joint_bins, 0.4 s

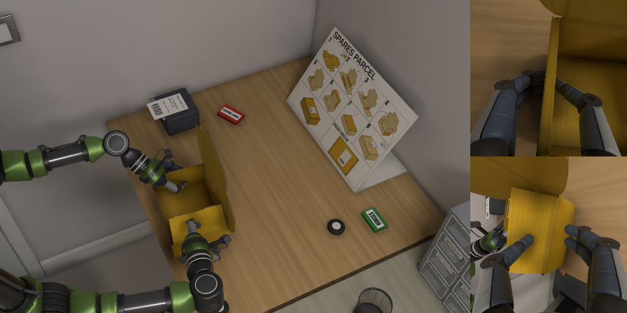R joints 15 12 79 83 -96 66, 590 -141 859, 37 64 -67, 19 -76 -62, 48, tips 0 -32 145, 12 33 146, -12 32 147. L joints -5 1 88 50 -56 57, 621 104 783, 70 -5 -71, -7 -100 0, 4, tips 0 10 143, 12 -11 145, -12 -12 145. Torso joints 616. Base. Camera 354 -854 2121, 26 57 -78, 91 -42 0

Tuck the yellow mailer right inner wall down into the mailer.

119 126 132 118 139 137 37 128 141 125 128 118 126 128 118 126 128 128 128 128 128 128 0 128 128 128 128 128 128 128 128 128 128 128 128 128
